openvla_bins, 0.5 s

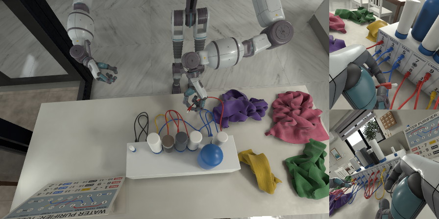R -269 -191 979, 92 20 33, 3 81 -58, 12, tips 24 35 133, 26 81 136, 9 54 93. L 137 -5 930, -38 79 48, -86 -49 13, 0, tips 22 -44 133, 27 -72 137, 9 -56 78. Base. Camera 970, -5 -43 -90

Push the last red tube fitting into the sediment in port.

128 128 128 128 128 128 27 128 128 128 128 128 128 128 128 128 124 162 118 142 90 68 0 128 128 128 128 128 128 128 128 128 128 128 128
